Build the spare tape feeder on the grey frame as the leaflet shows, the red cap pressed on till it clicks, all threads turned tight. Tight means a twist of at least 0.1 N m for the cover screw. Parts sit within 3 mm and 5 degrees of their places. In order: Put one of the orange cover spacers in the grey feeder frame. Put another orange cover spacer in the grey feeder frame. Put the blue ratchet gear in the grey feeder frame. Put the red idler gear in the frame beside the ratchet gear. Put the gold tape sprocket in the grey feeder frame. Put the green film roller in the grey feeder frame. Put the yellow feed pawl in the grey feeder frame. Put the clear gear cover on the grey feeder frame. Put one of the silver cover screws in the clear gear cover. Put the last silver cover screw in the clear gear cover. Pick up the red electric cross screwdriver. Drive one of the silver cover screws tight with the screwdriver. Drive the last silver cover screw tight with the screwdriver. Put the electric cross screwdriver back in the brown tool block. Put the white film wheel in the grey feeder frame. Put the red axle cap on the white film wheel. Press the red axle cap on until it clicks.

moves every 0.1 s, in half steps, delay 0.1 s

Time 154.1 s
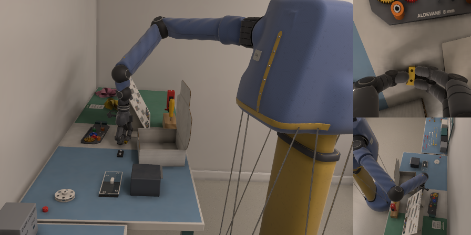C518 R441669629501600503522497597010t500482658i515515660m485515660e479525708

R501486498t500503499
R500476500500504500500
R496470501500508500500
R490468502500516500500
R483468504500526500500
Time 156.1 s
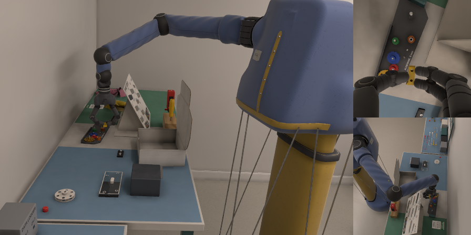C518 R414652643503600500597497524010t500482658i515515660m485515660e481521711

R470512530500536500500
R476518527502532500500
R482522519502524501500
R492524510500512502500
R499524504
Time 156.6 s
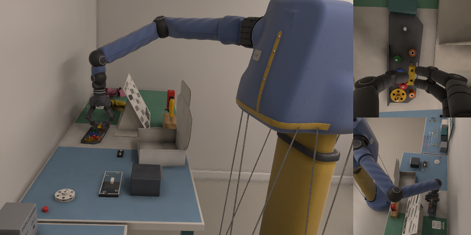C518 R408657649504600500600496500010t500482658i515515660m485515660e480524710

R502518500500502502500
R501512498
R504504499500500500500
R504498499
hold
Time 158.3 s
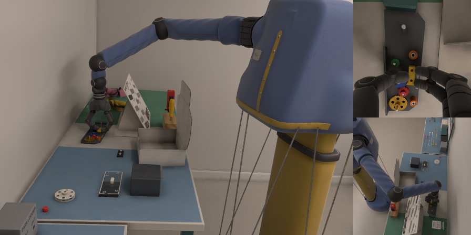C518 R407663650504600500600496499010t500482658i515515660m485515660e480527709

R503498497
R501498498
R501500498
hold
R503500497
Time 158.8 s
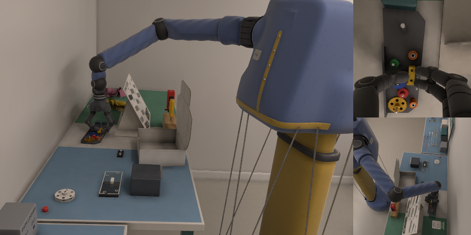C518 R408664649504600500600496499010t500482658i515515660m485515660e480527708

hold
R503500497
R502502500
R502506500
R502506500
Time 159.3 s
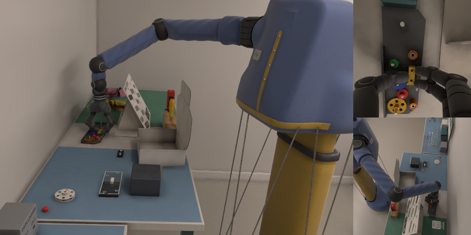C518 R408665649504600500600496499010t500482658i515515660m485515660e479528708

R503504497
hold
hold
R502496500
hold
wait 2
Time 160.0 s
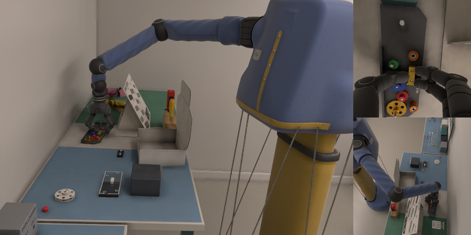C518 R408666649504600500600496499010t500482658i515515660m485515660e479528708

Rt500501500i500499500m500499500
Rt500499500i500501500m500501500
Rt500498500i500502500m500502500
Rt500498500i500502500m500502500
Rm500502500
Ri500502500m500502500
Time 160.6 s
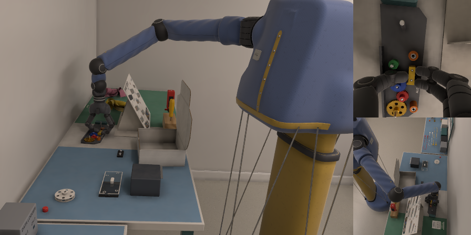C518 R408666649504600500600496499013t500480658i515516660m485517660e479528708

R504490499
R502480500t500498500i500504500m500503500
R501466498t500497500i500504500m500504500
R503456495
R509452479501500504500
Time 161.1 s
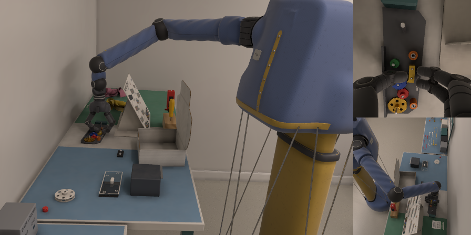C518 R408663649504600500600496499019t500478658i515520660m485520660e480527709

R517456459502498510500
R526464430502496516500e498488499
R533474407501496520500e494496493
R538482394500496525500e491500490
R539486391498496525500
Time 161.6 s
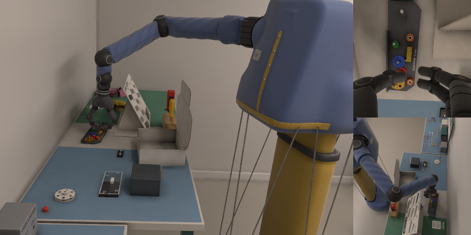C518 R412654636493600501600507501022t500477658i515522660m485522660e480523710

R539488391496496526500
R539490390494496526500
R541494389492494527500e481518474
R539494391490494527500e480516468
R539494390489496523500
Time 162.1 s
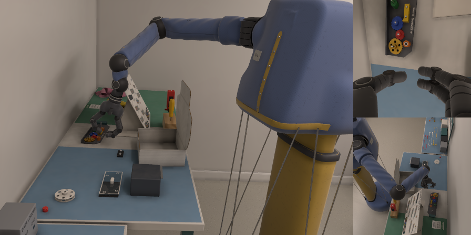C518 R421652607470595497595530504022t500477658i515522660m485522660e476526704

R539494391489496515500
R537494390492496500500
R535494391496494484500e454502421
R531492393500496473500e451494409
R533492391502496465500e452496396
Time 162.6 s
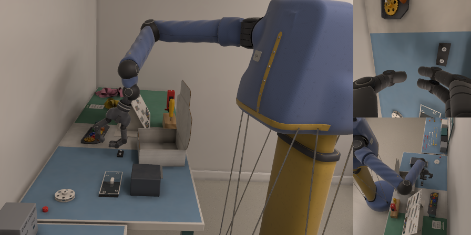C518 R430651576466593489594535506022t500477658i515522660m485522660e463529682

R532494389503498462500e454500388
R533496391505498462500e458504379
R534496389507498463500e462510371
R534500389509496463500e468516364
R533504391510498465500e473514358
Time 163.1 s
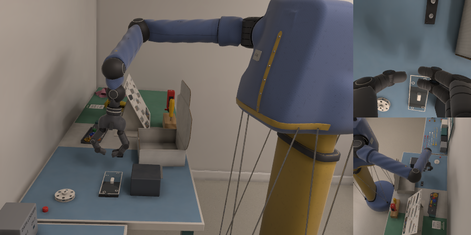C518 R438650550495600492600505508022t500477658i515522660m485522660e454529656

R533508391512498466500
R529514410512498472500e489502365
R522512431508498482500e495476386
R513514462504500491500e499470428
R509512485e500482465
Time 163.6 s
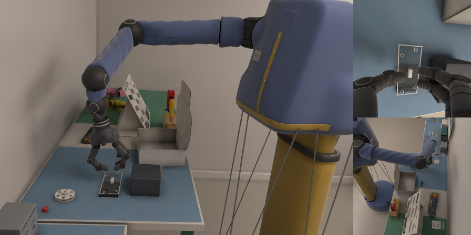C518 R446654525523597502597476509022t500477658i515522660m485522660e449527618

R502504500500500500500
hold
hold
hold
hold
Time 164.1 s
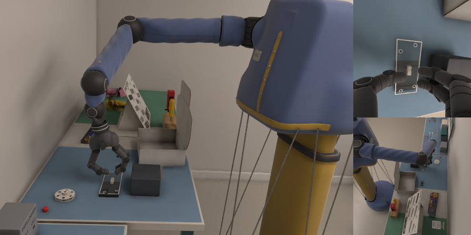C518 R446655524524597502597476509022t500477658i515522660m485522660e449526616

hold
hold
R502500501
hold
hold
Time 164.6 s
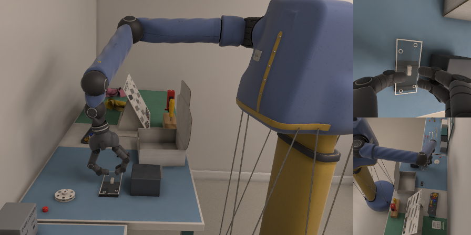C518 R446656524524597502597476509022t500477658i515522660m485522660e449526617

hold
R503502497500502500500
R502510500
R502520500500502500500
R501524498500504500500
R501526498
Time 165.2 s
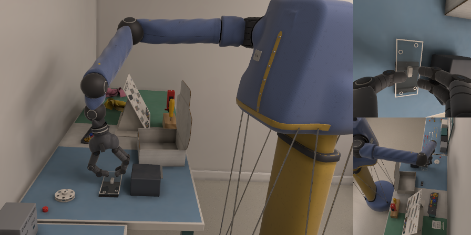C518 R446658524524597502597476508022t500477658i515522660m485522660e449528617

R501524498
R504518499
R504510499
R502504500t500499501
hold
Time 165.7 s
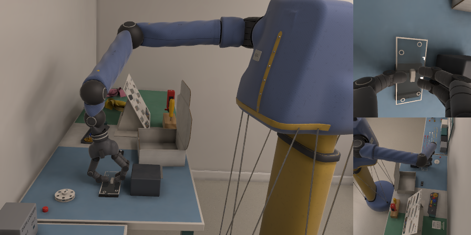C518 R446664524524597502597476507022t500478657i515522660m485522660e450532616

Rt500504502i500496500m500495500
Ri500495500
Ri500495500m500495500
Rt500502501i500500499m500500499
Rt500502501i500501500
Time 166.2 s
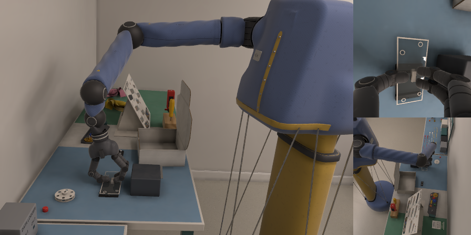C518 R446664524524597502597476507013t500482658i515518660m485519661e450532616

Rt500503501
R504502499t500503501
Rt500503501
Rt500503501
hold
Rt500503500
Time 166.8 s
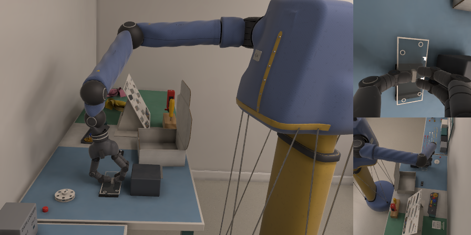C518 R446664524524597502597476507009t500488659i515520660m485520660e450532616

Rt500503500
Rt500499499i500498499
Rt500499499m500498500
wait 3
R496500499
R491498498
R487498499
R487498499
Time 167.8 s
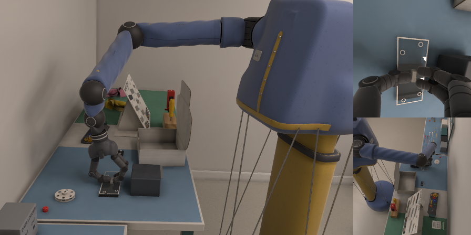C518 R445664524524597502597476507009t500488657i515519660m485519660e450532615

Rt500497501i500499500m500500499
Rt500493501i500501500m500502500
Rt500489501i500503500
Rt500490501m500502500
Rt500491501
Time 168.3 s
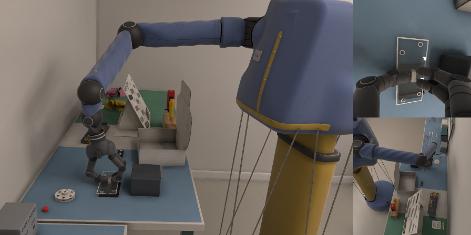C518 R443664524524597502597476507015t500483657i515520660m485521660e450532615

Rt500493502m500501500
hold
Rt500495503
R502496500500500502500
R502494500500500508500t500496503
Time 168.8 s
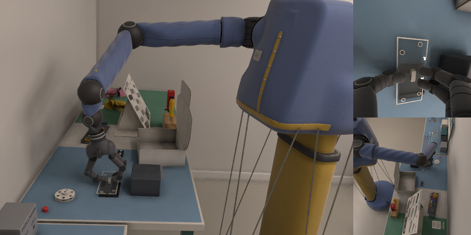C518 R443664524524597502597476507023t500476657i515522660m485522660e450532615

R504492499498500519500
R504488499498500525500t500498502
R506488499498500525500t500501500
R506490499498500519500t500503499
R504494499499500511500
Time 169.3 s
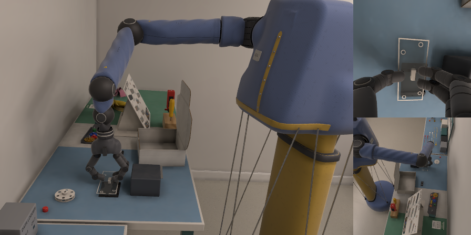C518 R443662524507600500600493507026t500473660i515522660m485522660e449529618

Rt500502499
hold
hold
Rt500501500
hold
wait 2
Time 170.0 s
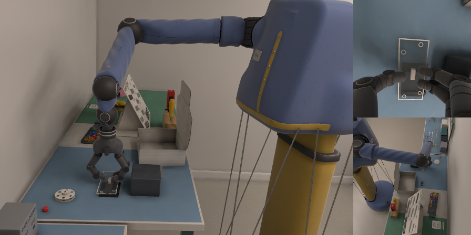C518 R443662524504600500600496507023t500477659i515522660m485522660e449528619

hold
R506502499
R508508498
R507512496
R505512497
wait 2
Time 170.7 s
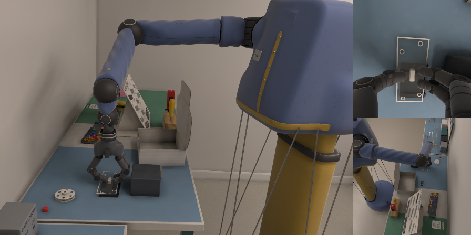C518 R444664523504600500600496507023t500477659i515522660m485522660e449530618

Rt500504500i500496500m500496500
Rt500505500i500495500m500495500
Ri500495500
R502498500t500504500i500495500m500495500
Rt500503500i500495500m500495500
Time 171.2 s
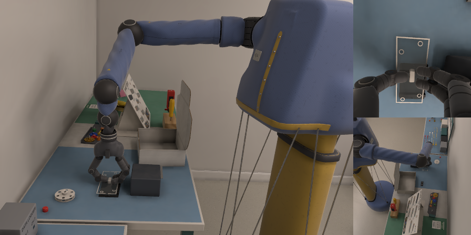C518 R444664523504600500600496507013t500481659i515517660m485517660e449530618

Rt500503500i500495500m500495500
Rt500499500i500499500m500500499
Rt500501498i500499499m500499499
Rt500503497i500498498m500498498
Rt500504497i500497498
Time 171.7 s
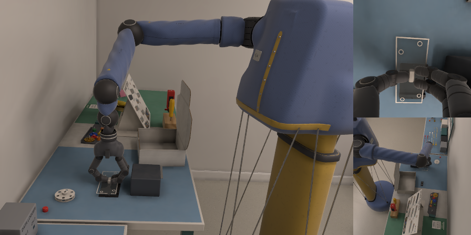C518 R444665524504600500600496507009t500482658i515514660m485515660e449530618

Rm500497499
Rt500504499i500497499m500496499
hold
hold
Rt500504498i500496499
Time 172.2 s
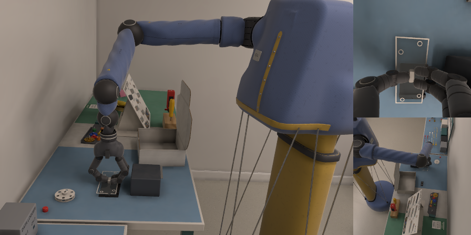C518 R444665524504600500600496507008t500483658i515514660m485514660e449530618

hold
R502494500
R502488500e499490496
R501478504
R498472515
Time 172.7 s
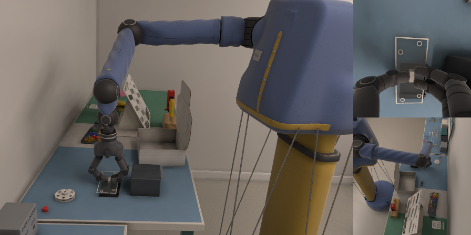C518 R444663524504600500600496507008t500483658i515513660m485514660e449528619

R489470538500502500500
R480472563
R473474583
R468478596502502500500
R465482601e508478582
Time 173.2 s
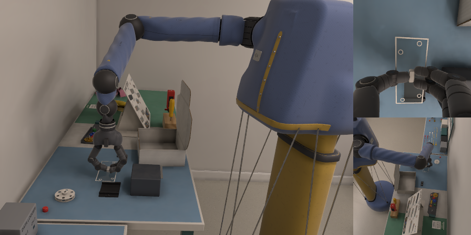C518 R439657539504600500600496506008t500483658i515513660m485514660e450523636

R467486599e512478582
R467486599500502500500
R467488601
R468492605502502500500
R467490601502502500500e521488575
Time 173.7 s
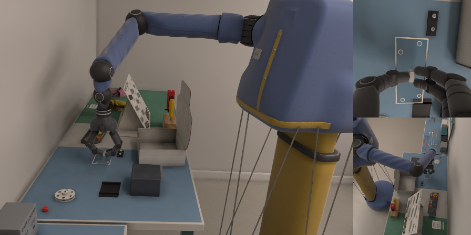C518 R430654565504600500600496504008t500483658i515513660m485514660e454519659

R465490601e522486573
R467490601502502500500e524492572
R467486601e525488570
R469494600502502500500e526498564
R467492601500502500500e529494567
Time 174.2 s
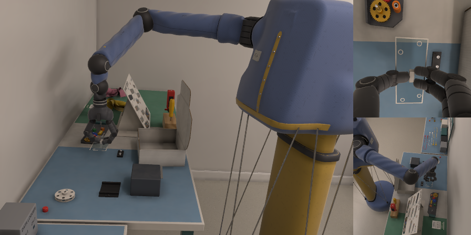C518 R421652593505600500600495503008t500483658i515513660m485514660e461515678

R468494603500502500500e529496561
R465494601e528498555
R467494599502502500500i500496497e527502551
R469496598502504500500e526502547
R467500601e525504543
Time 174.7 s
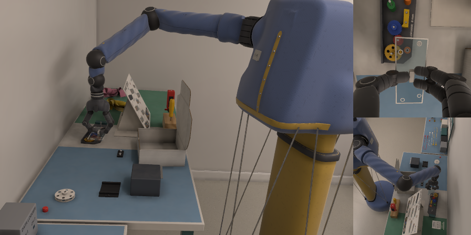C518 R412652620505600500600495501007t500483658i515513660m485514660e469514694

R468502594e519498535
R474508587
R478512563500502502500
R489522540
R496514517
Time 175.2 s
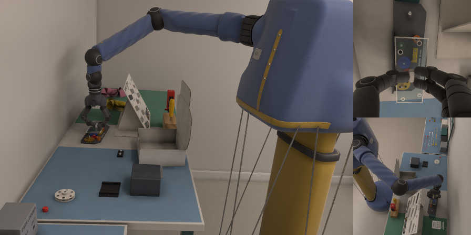C518 R405655641505600500600495499007t500483658i515513659m485514660e473515701

R501508504
hold
hold
hold
hold
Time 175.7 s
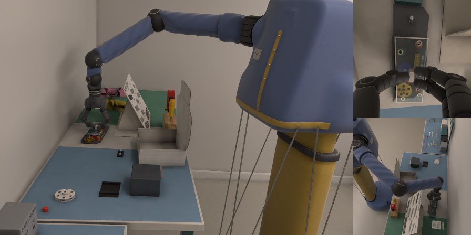C518 R404657643505600500600495499007t500483658i515513659m485514660e473516701

hold
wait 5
R504500499
R504504499498502500500
R503506497496504501500
R503506497
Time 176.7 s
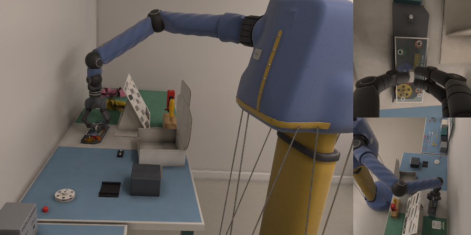C518 R404658643505600499600495498007t500483658i515513659m485514660e474516701

hold
R503500497498500500500t500504499i500497499m500495498
hold
R504498499
R501498498
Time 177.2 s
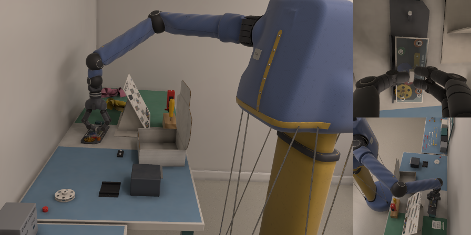C518 R404660643504600497600495497007t500483659i515513660m485513660e474518702

hold
R501498498
R501500498
R503502497
R503504497
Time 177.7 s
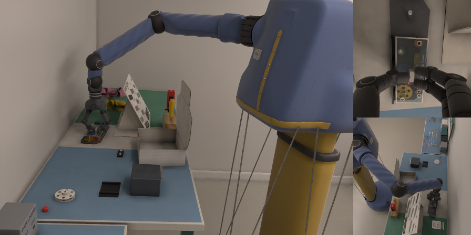C518 R404660643504600497600496497007t500483659i515514660m485513660e474518702

R501494498
hold
hold
R504496499
hold
